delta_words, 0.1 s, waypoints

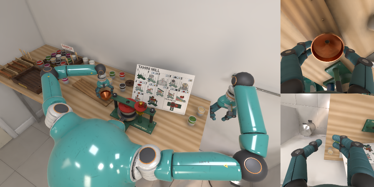R 407 614 452, 1 100 0, -95 0 31, 27, tips 0 -23 146, 12 21 146, -12 22 147. L -245 857 834, 1 100 1, 94 -1 33, 77, tips 0 49 146, 12 -45 147, -12 -46 147. Base. Camera 926, 2 71 70, 100 -3 0

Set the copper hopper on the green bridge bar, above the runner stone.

R left 1 tipaway 0 open 1t500500500i500500500m500500500 L up 1 tipaway 0 close 17t500489500i500510499m500511499 B500500500
